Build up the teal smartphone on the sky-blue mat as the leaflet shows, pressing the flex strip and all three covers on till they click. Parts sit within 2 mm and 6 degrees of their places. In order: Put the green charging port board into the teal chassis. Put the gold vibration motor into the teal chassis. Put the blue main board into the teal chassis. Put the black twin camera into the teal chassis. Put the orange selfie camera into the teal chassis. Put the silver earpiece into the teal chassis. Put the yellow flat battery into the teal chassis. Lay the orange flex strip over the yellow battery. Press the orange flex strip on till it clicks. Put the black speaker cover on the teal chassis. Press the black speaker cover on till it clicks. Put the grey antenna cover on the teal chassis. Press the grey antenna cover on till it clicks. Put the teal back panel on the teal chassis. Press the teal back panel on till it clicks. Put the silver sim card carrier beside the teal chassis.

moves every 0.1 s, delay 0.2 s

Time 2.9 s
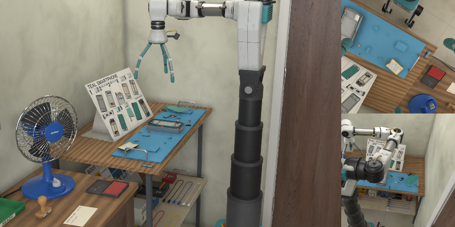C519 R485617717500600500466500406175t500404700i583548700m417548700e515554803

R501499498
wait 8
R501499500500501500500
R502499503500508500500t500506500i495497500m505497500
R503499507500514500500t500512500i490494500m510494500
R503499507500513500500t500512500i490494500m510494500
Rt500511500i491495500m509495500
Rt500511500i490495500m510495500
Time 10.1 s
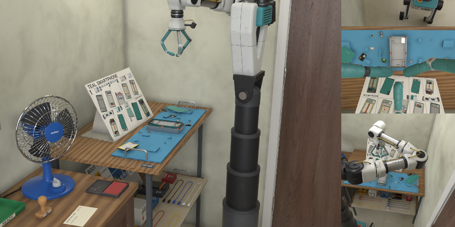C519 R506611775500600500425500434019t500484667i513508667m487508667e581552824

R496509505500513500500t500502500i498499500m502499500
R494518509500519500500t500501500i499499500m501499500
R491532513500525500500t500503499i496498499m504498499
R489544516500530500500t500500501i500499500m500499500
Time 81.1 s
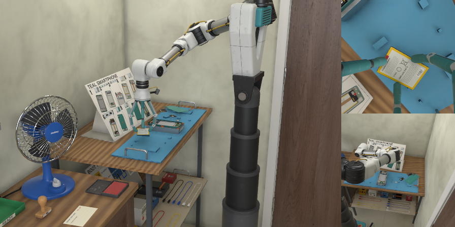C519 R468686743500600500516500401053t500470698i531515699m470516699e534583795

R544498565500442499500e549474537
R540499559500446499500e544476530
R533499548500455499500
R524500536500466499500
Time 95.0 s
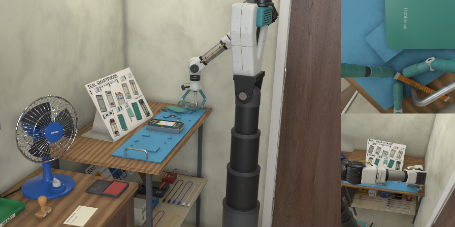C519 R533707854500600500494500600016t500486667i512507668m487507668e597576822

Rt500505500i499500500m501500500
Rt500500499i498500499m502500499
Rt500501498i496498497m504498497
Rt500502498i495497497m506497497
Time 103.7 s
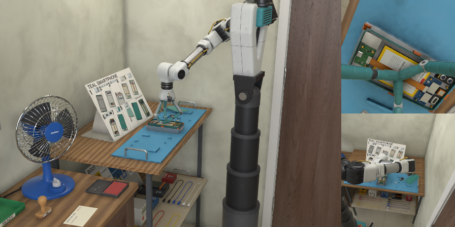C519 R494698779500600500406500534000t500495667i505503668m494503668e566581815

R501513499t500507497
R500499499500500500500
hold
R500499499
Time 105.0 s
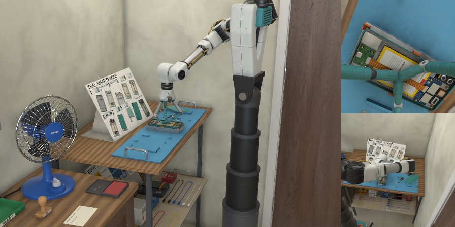C519 R494699779500600500406500534001t500493666i506503666m494503666e566581815

Rt500498500
Rm499500500
hold
hold
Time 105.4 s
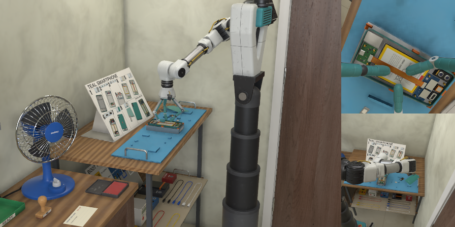C519 R494696779500600500406500534028t500479668i518510668m483510668e567580816

R501497504500499499500t500495500i505503500m495503500
R502495511499498499500t500492500i507504500m493504500
R503495525497495499500
R505496538496492498500
R507498553494490497500e513485508
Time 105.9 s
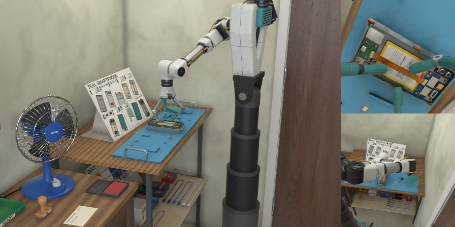C519 R495695781501600499406501533041t500473668i523513668m477513668e567579816

R509499563493488497500e510486507
R510499570492487497500
R510498572491486497500
R510498569491486497500
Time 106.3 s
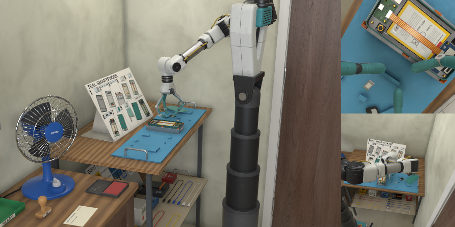C519 R497695799504600492402506521044t500472668i525514668m476514668e571575818

R509499563492487498500
R508503551494489498500
R506507537496492499500
R504510522498495499500
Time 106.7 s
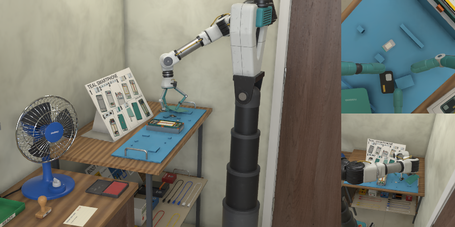C519 R500695822509598483401510505044t500472668i525514668m475514668e571574819

R502511511499497500500
R501508503
hold
hold
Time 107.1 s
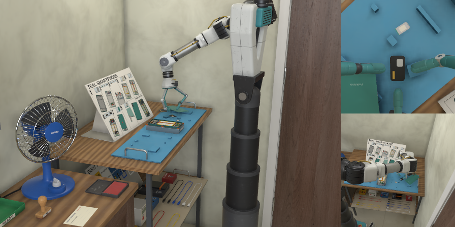C519 R501699829511597480401511499044t500472668i525514668m475514668e567578817

R501499499
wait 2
R501499499
R500501498e492501498
R500503498
R500504498
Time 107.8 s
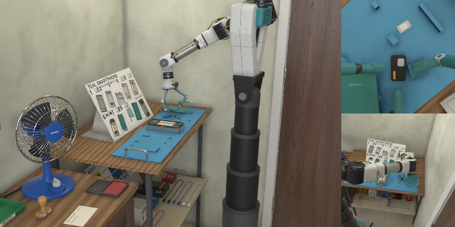C519 R501700830511597480401511499044t500472668i525514668m475514668e567579816

R501505498
R501505499
R501504499
R500504499
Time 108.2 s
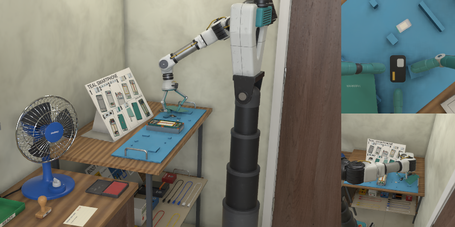C519 R501702829511597480401511499044t500472668i525514668m475514668e565579816

R500504498
R500504498
R501504498
R501505498
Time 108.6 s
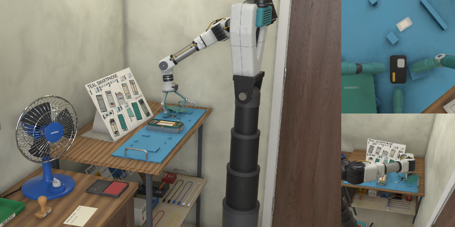C519 R501704830511597480401511499044t500472668i525514668m475514668e564580815

hold
hold
R501498498
hold
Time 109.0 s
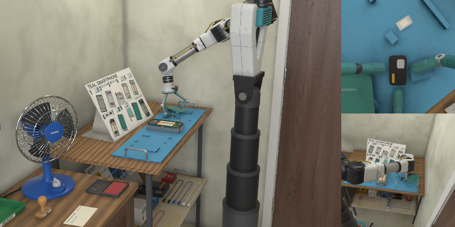C519 R501705830511597481401511499044t500472668i525514668m476514667e564581814

hold
Rm500501501
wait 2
R503499495
R505499492
R506499489m500501501
R507499488
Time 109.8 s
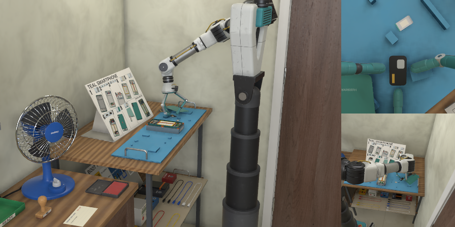C519 R501705829511598481401511499044t500472668i525514668m475514667e565581815

R506499488
R506499489
R505499491
R503498494m500499500
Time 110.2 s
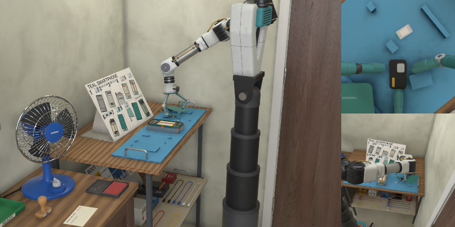C519 R503705826511598481401511499045t500472668i525514668m475515668e567580816

R502494496
R501490498
R501485499
R501483499
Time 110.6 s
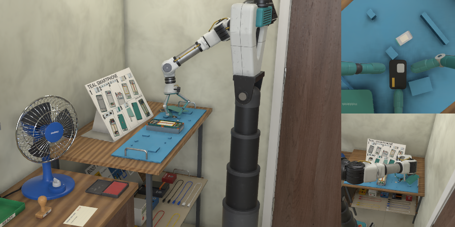C519 R504705824511598481401511499045t500472668i525514668m474515668e568580816

R500486498
hold
R500496499
hold
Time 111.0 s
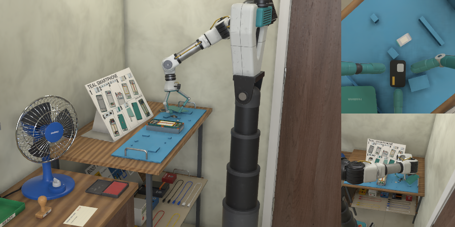C519 R504701824511597481401511499045t500472668i525514668m475514668e570577818

hold
hold
R501498499502501500500
R501498499505502500500
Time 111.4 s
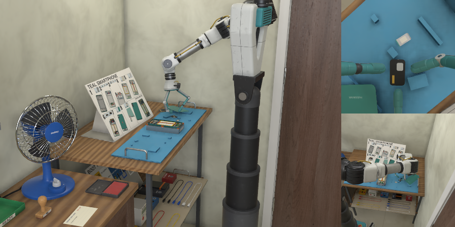C519 R504700825511597480401511499045t500472668i525514668m475514668e570577818

R501497500510503501500
R501497501514504501500
R501498501517505502500
R501498501517505503500e507496503
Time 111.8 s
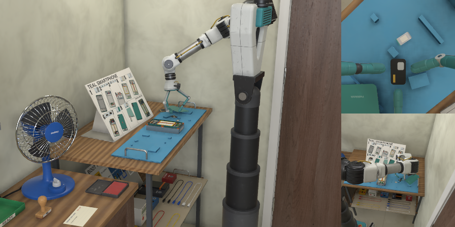C519 R504700825511598485401511501045t500472668i525514668m475514668e572576818

R500498501515505503500
R500498500511504503500
R500501499
R500503499503501501500
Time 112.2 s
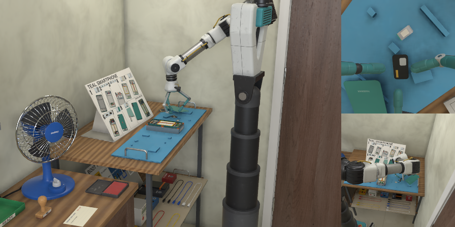C519 R504700827508600503401507508045t500472668i525514668m475514668e574574820

hold
hold
hold
hold
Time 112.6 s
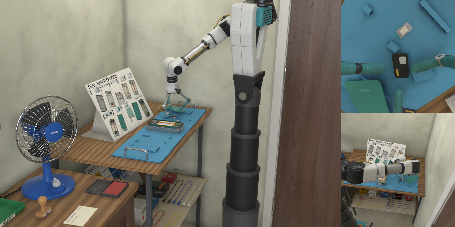C519 R504701828506599508401505511045t500472668i525514668m475514668e575575819

R501500498
R501502498
R501503498
R501504499
R501504499
R501505499
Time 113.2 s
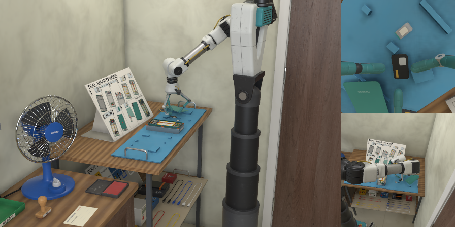C519 R504701828506599508401505511045t500472668i525514668m475514668e575576819

R500505499
R500505498
R500504498
R501504499
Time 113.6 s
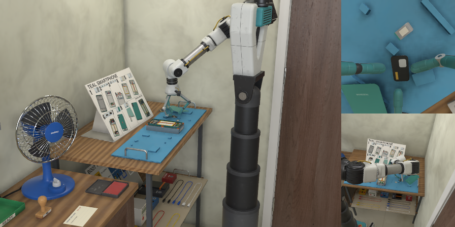C519 R504704828506599508401505511045t500472668i525514668m475514668e574577819

R501504499
R501504499
R500503499
hold
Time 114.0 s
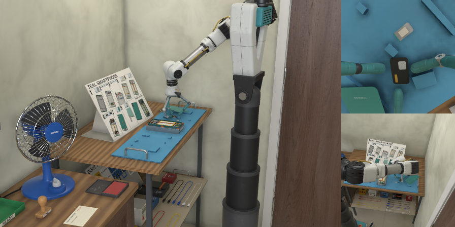C519 R504705828506599508401505511045t500472668i525514668m475514668e573578818

R500500498
R501500498
hold
hold
R505499501
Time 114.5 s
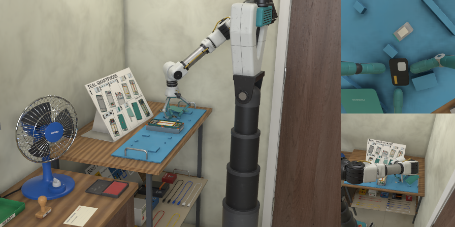C519 R504706828506599508401505511044t500472668i524514667m475514668e573578818

R508499503
R511500505
R512500505i500500502
R510499504
R506498502
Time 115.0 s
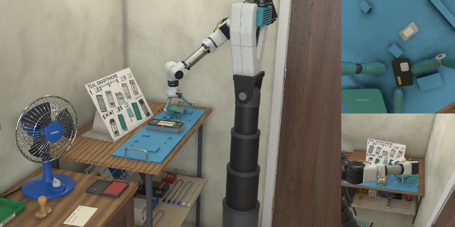C519 R506706829506599508401505511045t500472668i525515667m475514668e575578818

R503495500
R502491499e501495502
R501486499i500499500e502492503
R500483499i500499499e503489504
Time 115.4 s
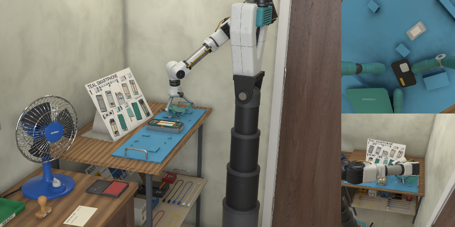C519 R508706830506599508401505511045t500472668i525515669m475514668e577578819

R500486499e502492503
Ri500500499e501497501
hold
hold
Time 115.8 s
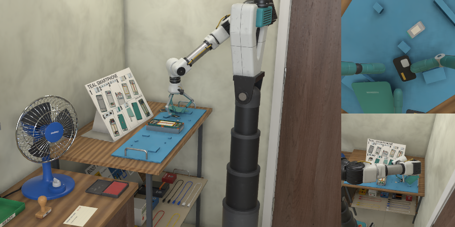C519 R508702830506599508401505511044t500472668i525514668m475514668e578574820

hold
hold
R499494499502498499500
R498490499503496498500
R496490498506494497500
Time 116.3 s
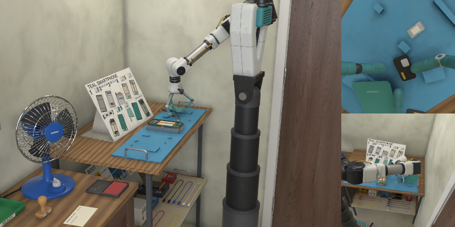C519 R508701830506599508401505511044t500472668i525514667m475514668e578574820

R495493498507492496500
R495497498507492495500
R496498499506494496500
R497500499504496497500
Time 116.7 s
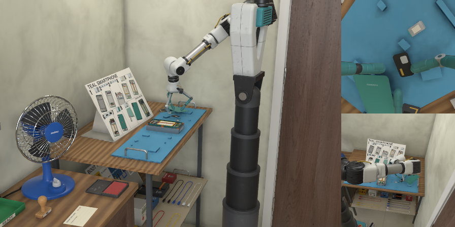C519 R507699830509598515400508504044t500472668i525514667m475514668e576574820

R499502498
hold
R501501499
hold
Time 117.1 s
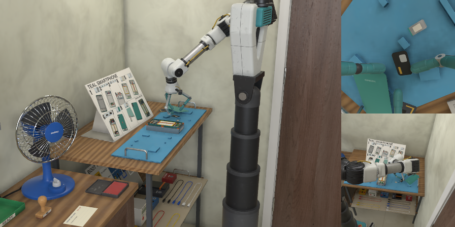C519 R506700831511597520401512500044t500472668i525514667m475514668e572575819

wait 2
R501500498
R501501498
R501503498
R500504499
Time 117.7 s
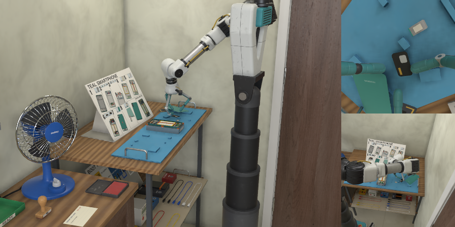C519 R506700831511597520401512500044t500472668i525514667m475514668e572575819

R500505499
R500505499
R501504498
R501504499
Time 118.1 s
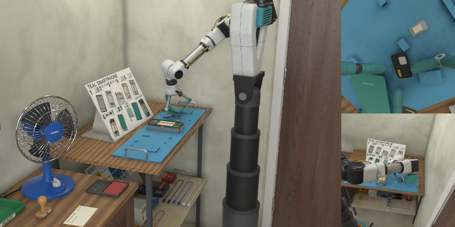C519 R506702831511597520401512500044t500472668i525514667m475514668e572576819

R501504499
R500504499
R500504499
R500505499
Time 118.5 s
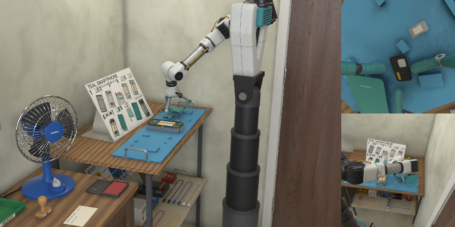C519 R506704831511597520401512500044t500472668i525514667m475514668e571577818

hold
R501502498
R501498499
hold
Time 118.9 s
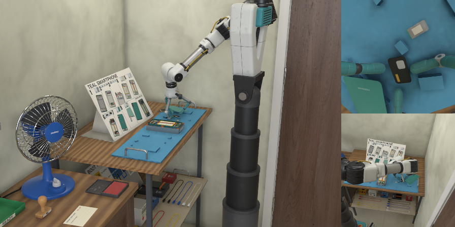C519 R506705831511597520401512500044t500472668i524514667m475514668e571578818

Ri501500502
Ri501500501
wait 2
R503499502
R505499505
R507500509
R507499510
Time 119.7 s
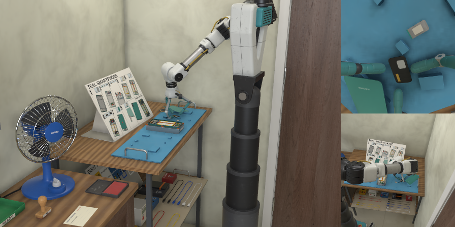C519 R506705831511597520401512500045t500472668i525514668m475514668e571578818

R506499507
R503498504i499500501
R501494500
R501490499
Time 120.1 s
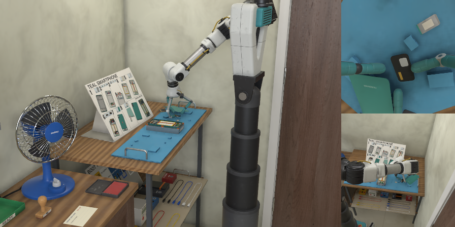C519 R508705834511597519401511500045t500472668i525514667m475514668e573578818

R500485499i499500500
R500483498i500500499
R500486498
hold
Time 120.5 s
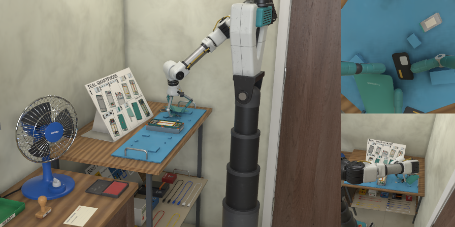C519 R508703835511597520401512500045t500472668i525514668m475514668e574576819

hold
hold
hold
R500496499499499500500
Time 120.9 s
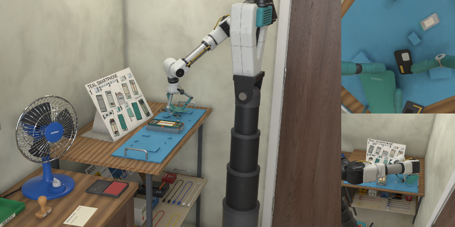C519 R508700835511597520401512500045t500472668i525514667m475514668e575575820

R500495498496498500500
R500495498492496499500
R500496498488494498500
R499497497484492497500
R498498497480490497500
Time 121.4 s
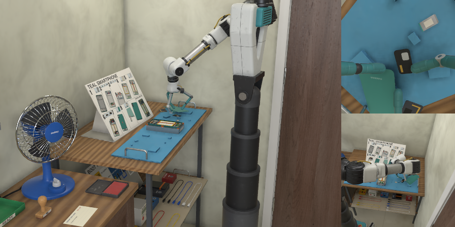C519 R508699834511598516401512497045t500472668i525514667m475514668e575574820

R498498496480490498500
R498499496481491499500
R499498496485493500500
R499498496490495500500
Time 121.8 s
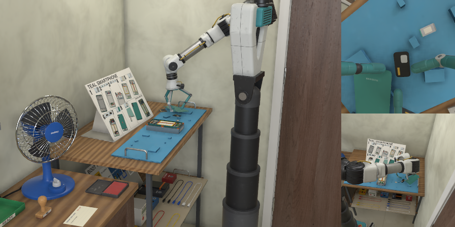C519 R508699832514599497402514484045t500472668i525514667m475514668e572574819

R500500497494497500500
R500502498
hold
hold
